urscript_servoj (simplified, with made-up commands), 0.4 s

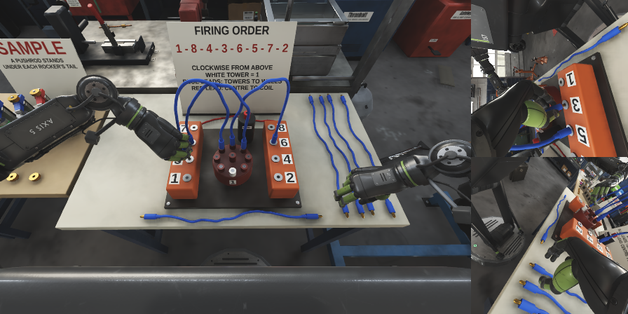R joints 60 92 -86 119 -63 54 99, 280 -321 910, 0 -1 -100, 0 100 -1, 40, tips 15 19 124, 24 74 125, 6 74 125, -10 40 66, -21 39 59. L joints 56 57 -59 111 -67 71 65, 398 135 991, 40 -44 -80, 81 57 9, 2, tips 23 -37 125, 23 -60 127, 6 -48 126, -10 -44 55, -22 -42 50. Torso joints 473. Base. Head 0 57. Camera 92 -1 1428, 54 0 -84, 0 -100 0
right: servoj([1.0396, 1.6033, -1.4981, 2.0689, -1.0915, 0.9378, 1.7234])
right: rq_move(148)
right: set_thumb([0.015, 0.019, 0.124])
right: set_index([0.024, 0.074, 0.125])
right: set_middle([0.006, 0.074, 0.125])
right: set_ring([-0.010, 0.040, 0.066])
right: set_little([-0.021, 0.039, 0.059])
left: servoj([0.9755, 0.9977, -1.0355, 1.9405, -1.1779, 1.2473, 1.1366])
left: rq_move(250)
left: set_thumb([0.023, -0.037, 0.125])
left: set_index([0.023, -0.060, 0.127])
left: set_middle([0.006, -0.048, 0.126])
left: set_ring([-0.010, -0.044, 0.055])
left: set_little([-0.022, -0.042, 0.050])
set_torso([0.473])
set_base([0.000, 0.000, 0.0000])
set_head([0.0002, 0.9991])

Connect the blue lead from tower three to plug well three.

right: set_index([0.024, 0.075, 0.125])
left: servoj([1.0511, 1.0001, -0.9999, 1.9624, -1.1338, 1.3040, 1.2072])
left: rq_move(255)
left: set_thumb([0.023, -0.084, 0.095])
left: set_index([0.018, -0.029, 0.112])
left: set_middle([0.003, -0.024, 0.109])
left: set_ring([-0.010, -0.043, 0.056])
left: set_little([-0.022, -0.043, 0.050])
set_base([0.000, 0.000, 0.0001])
